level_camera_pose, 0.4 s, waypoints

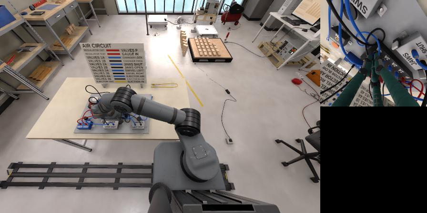R -313 765 432, 4 89 46, -7 46 -89, 9. Base. Head 0 57. Camera 841, 0 84 54, 100 0 0
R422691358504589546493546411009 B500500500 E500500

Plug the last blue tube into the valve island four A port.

R422694358504589546493546411000
